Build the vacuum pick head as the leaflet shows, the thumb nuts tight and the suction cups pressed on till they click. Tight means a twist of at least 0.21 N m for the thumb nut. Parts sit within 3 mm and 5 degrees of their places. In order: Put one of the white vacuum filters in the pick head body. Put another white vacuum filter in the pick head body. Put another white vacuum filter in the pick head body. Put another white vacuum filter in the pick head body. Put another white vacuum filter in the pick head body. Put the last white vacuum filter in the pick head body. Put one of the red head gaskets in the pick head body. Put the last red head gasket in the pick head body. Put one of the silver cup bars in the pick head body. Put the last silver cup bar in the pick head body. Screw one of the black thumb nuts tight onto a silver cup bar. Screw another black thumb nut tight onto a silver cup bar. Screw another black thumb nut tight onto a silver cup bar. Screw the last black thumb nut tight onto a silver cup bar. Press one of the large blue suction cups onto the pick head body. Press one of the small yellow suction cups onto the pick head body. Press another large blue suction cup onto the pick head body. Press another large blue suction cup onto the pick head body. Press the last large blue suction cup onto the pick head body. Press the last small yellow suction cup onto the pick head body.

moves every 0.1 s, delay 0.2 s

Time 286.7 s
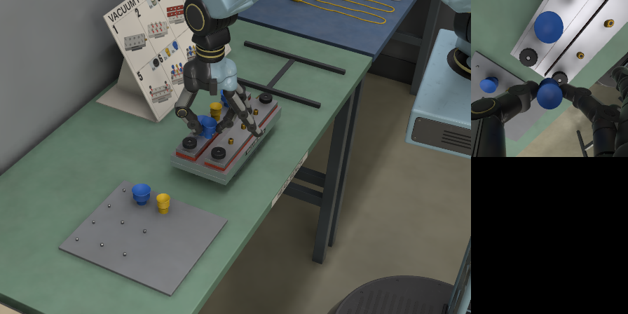C538 R496745592502600500599498516026t500474675i530594676m500523678r470603673e556596534

R532499550501496500500e494489533
R532500551501496500500e493490534
R532499551500496499500e493492536
R528505544500497499500
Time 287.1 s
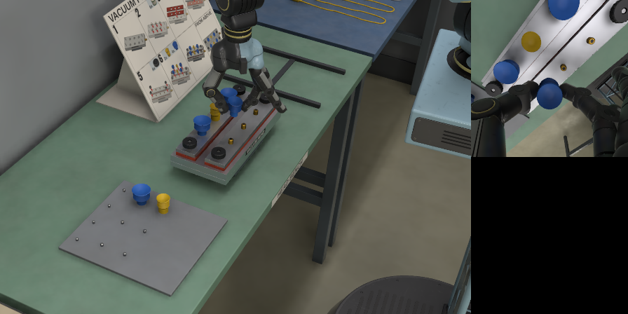C538 R512745617502600501597498525026t500474675i530594676m500523678r470603673e553588554

R520515532501498500500
R511519518501499500500
R505518508
R502512502
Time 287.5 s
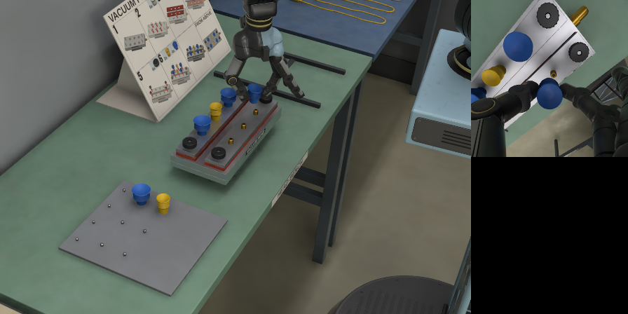C538 R521750632502600501596498529026t500474675i530594676m500523678r470603673e548588567

hold
hold
R500500500
hold
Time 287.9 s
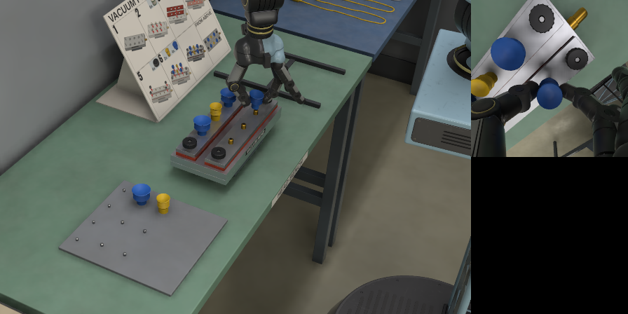C538 R522753632503600501596497529026t500474675i530594676m500523678r470603673e546590569

R500501500
R501503499
R502505498
R502506498
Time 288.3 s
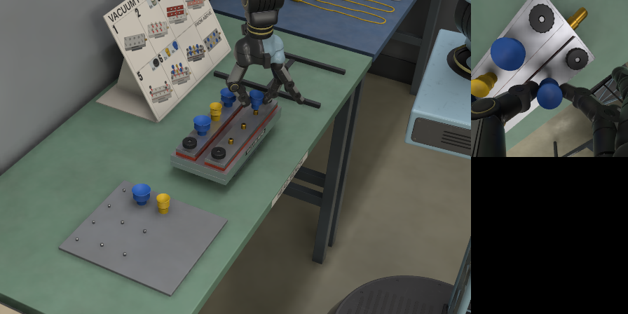C538 R522754632502600501596497528026t500474675i530594676m500523678r470603673e546590569

R501504499
hold
hold
Rt500513496i500503499m500480493r500506496
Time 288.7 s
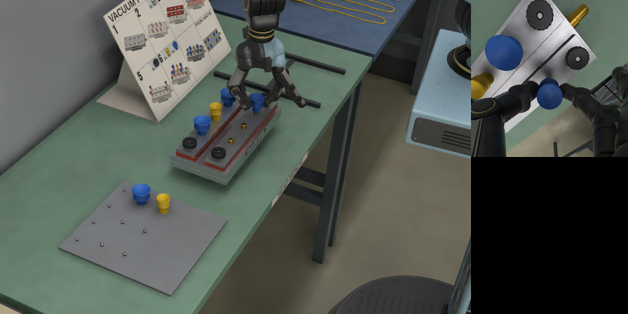C538 R523756632502600501596497528026t500474675i530594676m500523677r470603673e545591569

R500502500t500521492m500469486
Rt500522491i500502499m500467484
R499504500t500523491i500499500m500466484r500504497
R500505500r500503498
R500506500i500498501
R500506500
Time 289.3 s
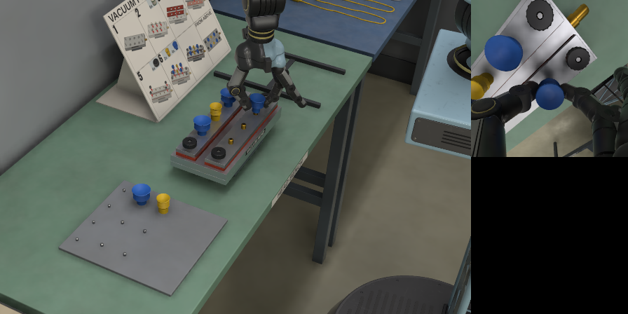C538 R523756632502600501596498528025t500475675i530596675m500523677r470605672e544592570

R500505500
R500505500
R500506500
R500500500
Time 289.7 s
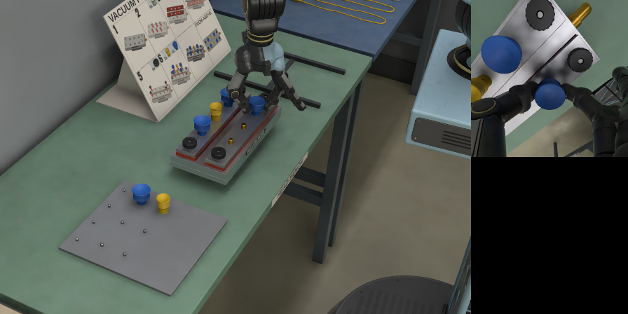C538 R522758632502600501596497528026t500474675i530595676m500524678r470605672e543593571

hold
hold
hold
hold
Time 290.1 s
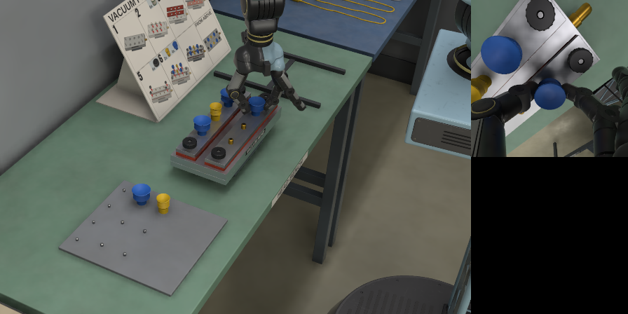C538 R522758632503600501596497529029t500473676i530595676m500525678r470605672e543593570

hold
R501500500500500500500t500519494m500471489r500502499
Rt500507498m500489497r500501499
R501499500t500501500m500499500r500499500
Rt500500499m500499500r500499500
Rm500500499
Rt500501499m500500499r500501500
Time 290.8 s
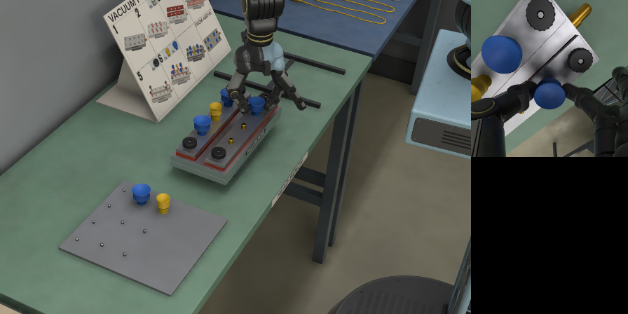C538 R522758632503600501596497529033t500471676i530595676m500527678r470605672e543593570

R500499500t500499500i500502499m500502500r500502499
Rt500495499i500511494m500506500r500507495
Rt500492499i500517491m500509500r500508494
Ri500517490m500506500r500517487
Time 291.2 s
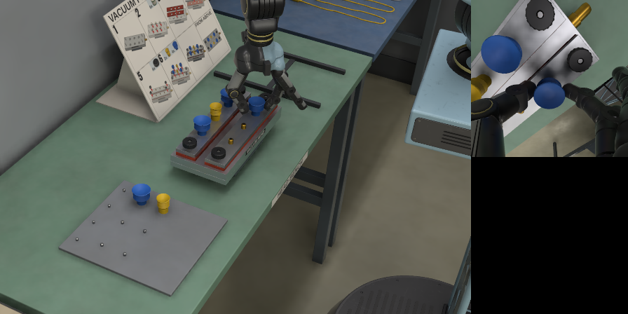C538 R522758632503600501596497529037t500469676i530595676m500529678r470606672e543593570

Rt500497500i500515490
R500496500i500513490r500510492
R500489500i500510492r500505496
R497480497500499500500i500506495r500505496
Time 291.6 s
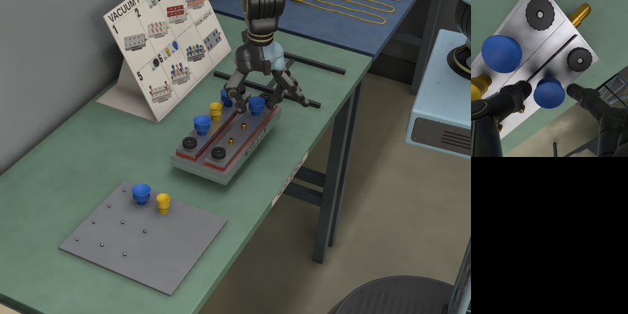C538 R522758632503600501596497529050t500462675i530616664m500535678r470616664e543593570

R492472491500497500500i500503497
R482475481500492500500r500505496
R469486469500486500500i500501499r500505495
R459496460500481499500
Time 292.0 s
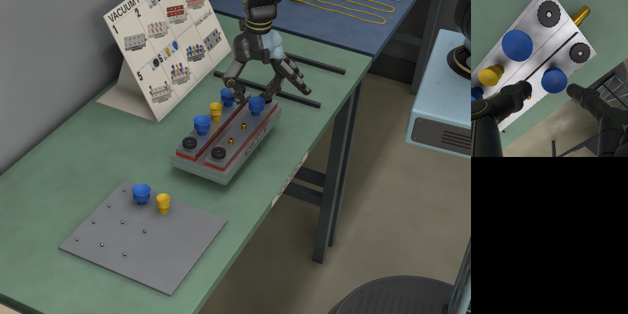C538 R519747628502600501594498534050t500462675i530624657m500535678r470621661e551586564

R457500457500478499500r500504496e500510473
R458500457500475500500r500503497e500509478
R459500458499474501500r500503497e499508483
R458500458499473501500e498509486
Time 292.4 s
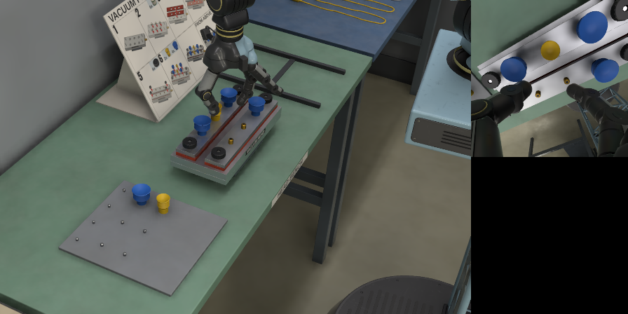C538 R502746612503600502581496559050t500463675i530624657m500535678r470620661e551589555

R458500458500472501500r500503497
R459501457500472500500r500503497
R458500458499473501500r500506495
R458500458499475501500
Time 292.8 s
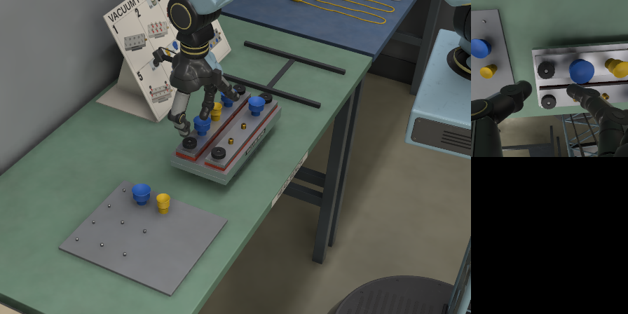C538 R484746594502600503549496587050t500463675i530624657m500535678r470618663e551593547

R459500458499477501500r500507493
R463505462499481501500r500503497
R472515472500485501500r500502498
R482519483499490501500
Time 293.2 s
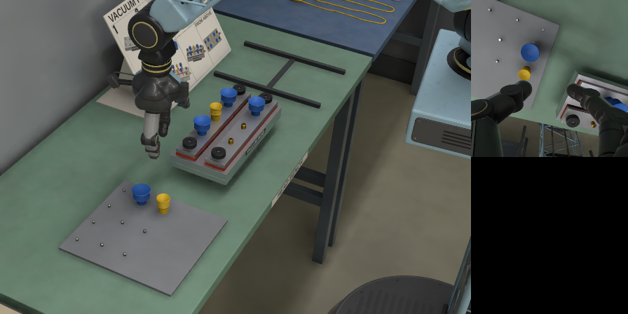C538 R466746575501600503514497599050t500462675i530624657m500535678r470623659e547599543

R492518493499495501500r500504496
R498512499499498501500
hold
R501501501500500500500r500503497
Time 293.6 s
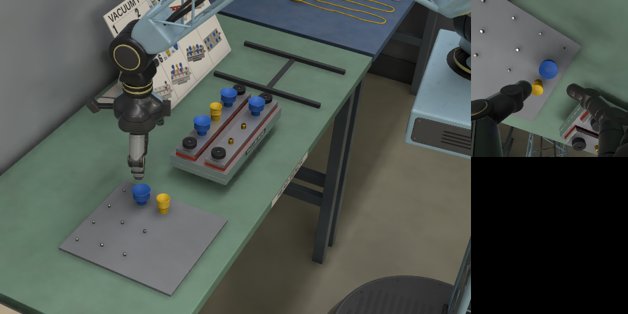C538 R459754568500600503500497600050t500462675i530624657m500535678r470622660e542608542

Rr500503497
hold
R500503501e500503497
R500509501r500503497
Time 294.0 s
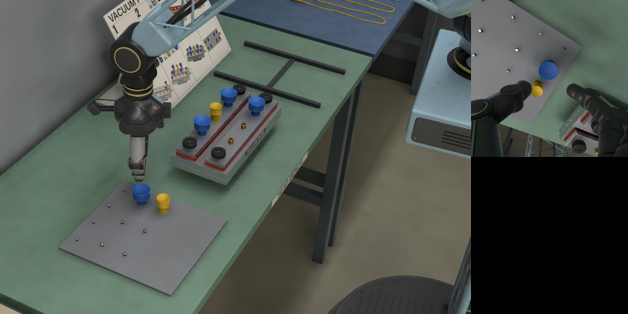C538 R459754568500600503500497600050t500462675i530624657m500535678r470621660e542608542

R500517501
R500523501
R501527501r500503497
R501529500
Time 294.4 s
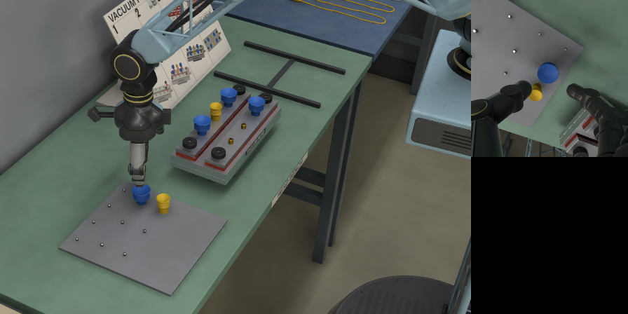C538 R459760569501600503500497600050t500462675i530624657m500535678r470620661e540611542

R500528500r500503497
R500524501r500503497
R500518500r500506494
R501512500
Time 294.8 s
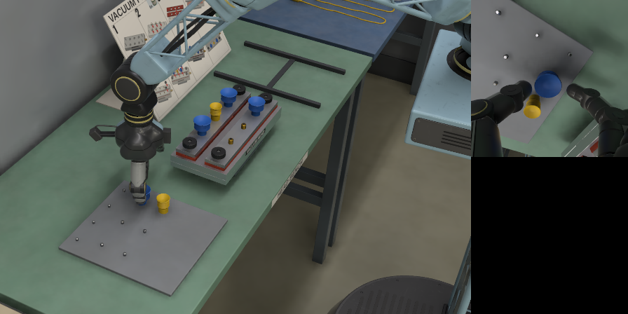C538 R459772569501600503500497600050t500462675i530624657m500535678r470618663e535618542

R500506500500500501500
R500502500
hold
hold
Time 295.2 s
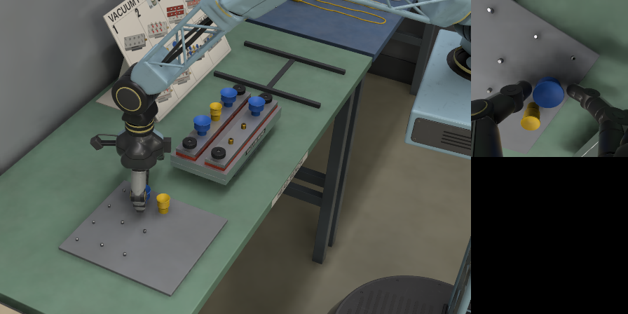C538 R459777569500600503500497600050t500462675i530624657m500535678r470619662e533622543

Rt500503500m500497500
Rt500506500m500493500
Rt500509500m500490500
Rt500511500m500489500
Rt500511500m500489500
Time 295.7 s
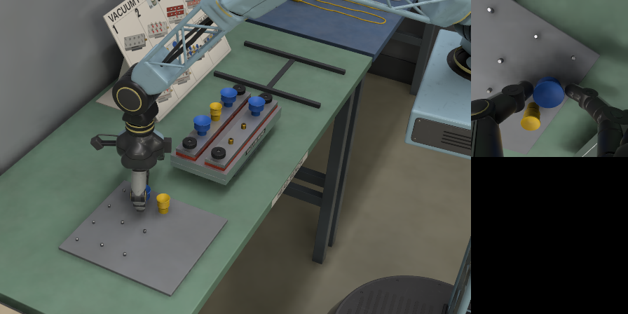C538 R459777569500600503500497600042t500466675i530624657m500531678r470619662e533622543

Rt500500499i500500501m500497499
Rt500502498i500497503m500492496r500503497
Rt500505497i500493506m500487494r500499501
Rt500507498i500493506m500488496r500495504
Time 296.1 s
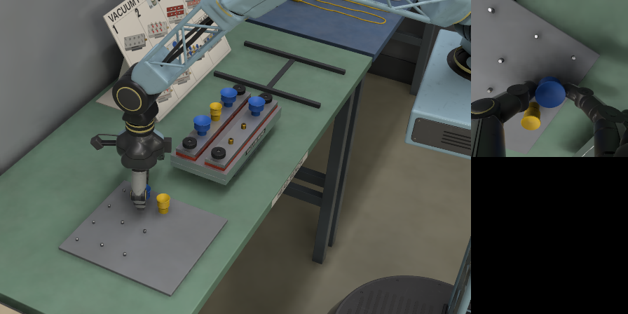C538 R459777569500600503500497600034t500470676i530624657m500526678r470619662e533622543

Rt500509498i500492506r500494504
Ri500492506r500494504
Ri500492506r500494504
Ri500492505m500489497r500492505
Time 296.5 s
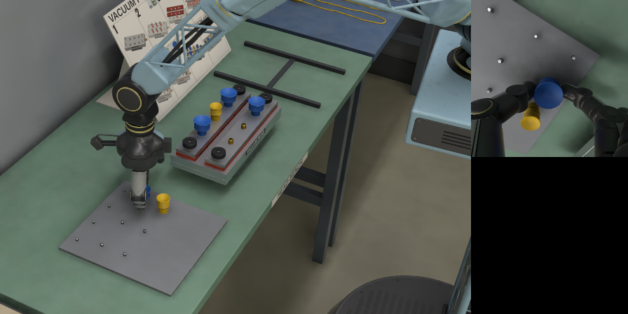C538 R459777569500600503500497600031t500471675i530616664m500524677r470612667e533622543

R500496501i500492505r500492505
R500489501i500492505
R500478500t500508498i500492505r500496502
R501466500i500493504
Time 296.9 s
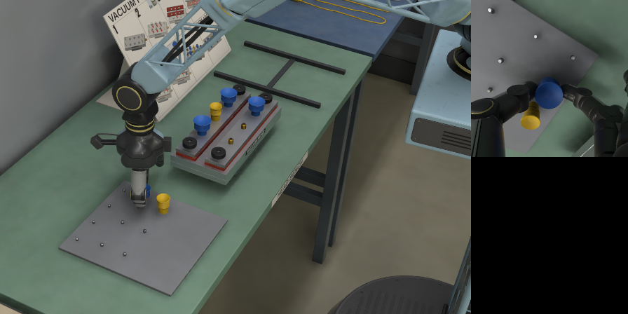C538 R459776569500600503500497600029t500472675i530606671m500524677r470604672e533622543

R503456502500501500500e517473496
R506448504500504500500m500489497r500497501
R517452511500510499500
R531464521500519499500i500498500r500497501
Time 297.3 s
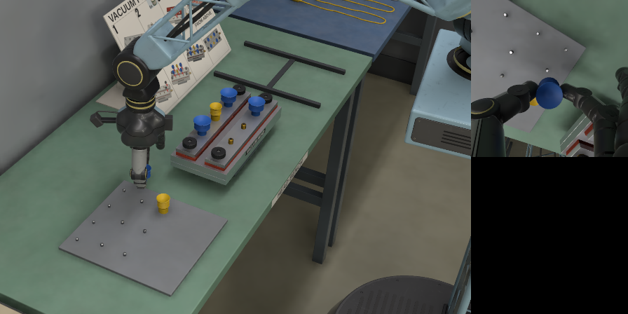C538 R460759570499600503502497600028t500473675i530599675m500524677r470601674e539612542

R542478530500526499500r500496501
R547489532500531499500i500498501r500497501
R548497534500534499500
R548500534500535499500e512489498
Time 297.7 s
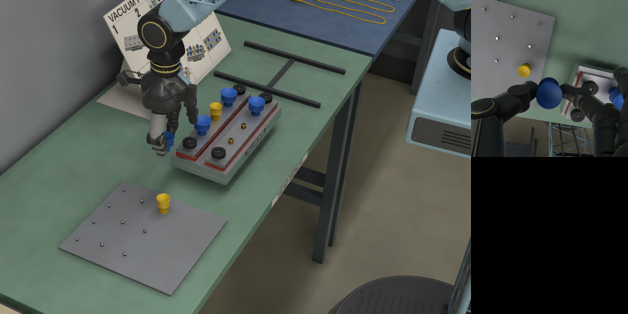C538 R474745579500600502533498595027t500473675i530596675m500523677r470595676e549597543

R549500534501534499500e511490499
R550500533501532499500e509489503
R543505529500526499500e502494506
R531515522500519499500e494503507
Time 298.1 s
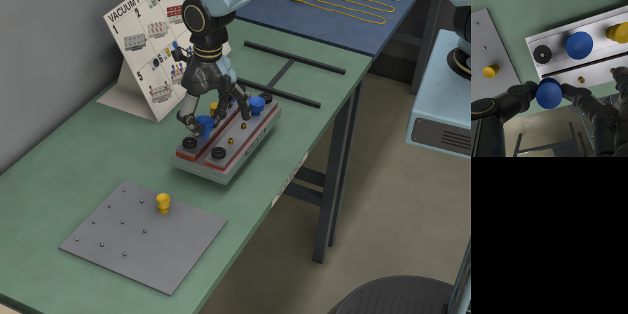C538 R496745593501600502575498566027t500473675i530596676m500523677r470595676e555591544

R518521513501511499500
R508519505501504499500
R502512502
R500505501
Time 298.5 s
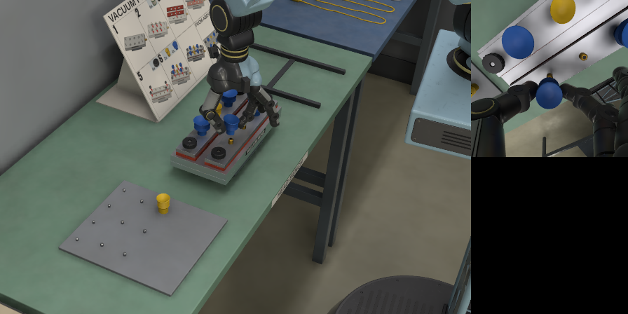C538 R507752601502600501589498545027t500473675i530596676m500523677r470595676e554590547

hold
hold
hold
R500501500t500514495i500502498m500478492r500503499
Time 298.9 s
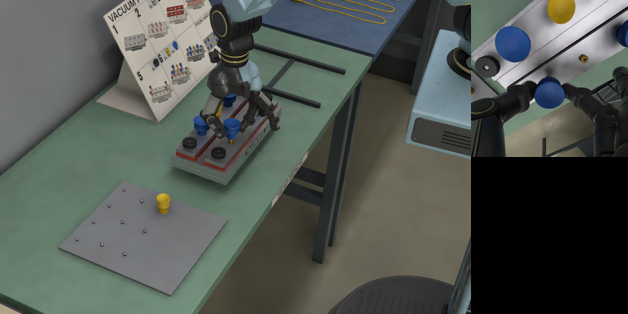C538 R508754601503600501589497545030t500472675i530596676m500525678r470595676e552592548

R500502500t500522492m500466486
R501503500t500524491i500501499m500464484r500501500
R501505500i500499501r500499501
R501505500r500498501
R500504500i500498501r500498501
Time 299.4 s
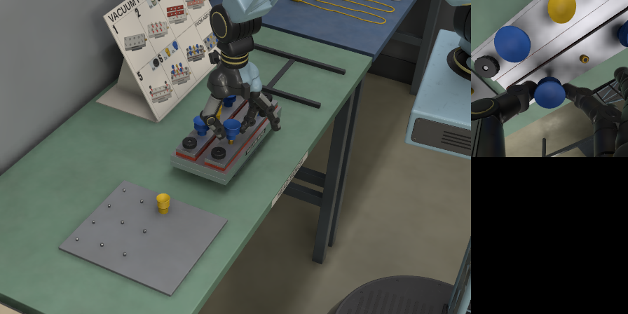C538 R508755601503600502589497545031t500472675i530597675m500526678r470597675e551593548

R500505501
R500506501
R500506501
R501505501
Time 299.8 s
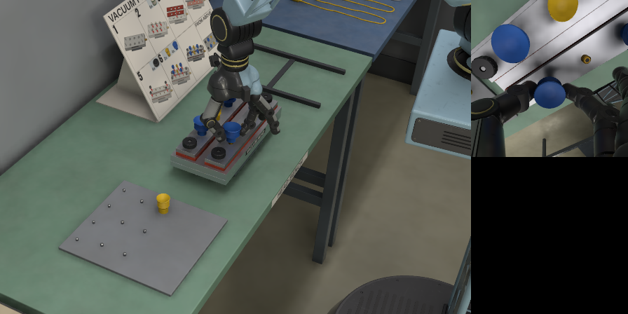C538 R508757601502600501589497545031t500472675i530595676m500526678r470596676e550594548

R501505501
R501505501
R500500501
hold
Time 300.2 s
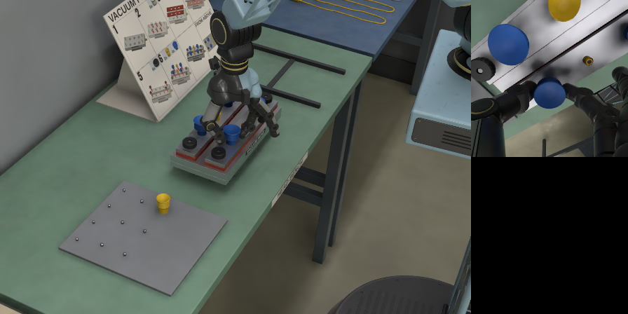C538 R508758601502600501589497545031t500472675i530595676m500526677r470595676e549595549

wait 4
R501499501t500519494m500472490
Rt500506498m500490497
R500498502t500500499m500500501
Rt500500499m500501500
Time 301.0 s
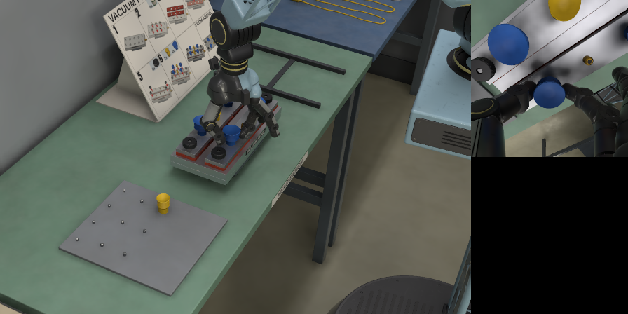C538 R508758601503600502589497545032t500471676i530595676m500526678r470595676e549595548

R500498501t500501500
Rt500501500m500501500
Rt500499500m500503500
Rt500495499i500510495m500508499r500510495
Rt500493500i500519489m500507500r500517491
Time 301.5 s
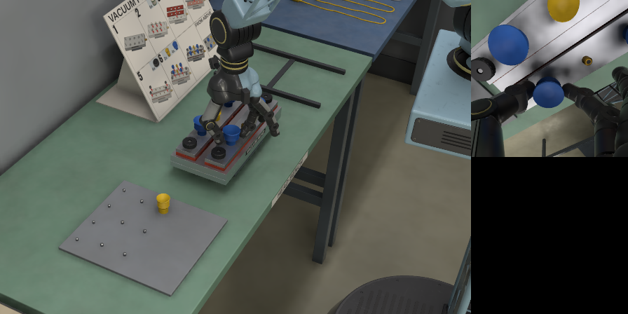C538 R508758601503600501589497545037t500468676i530595676m500528678r470595676e549594548

Rt500494500i500520488r500518489
R500499500t500498500i500518488r500514490
R500494500i500511492r500510492
R500487499t500501500i500508494r500510492
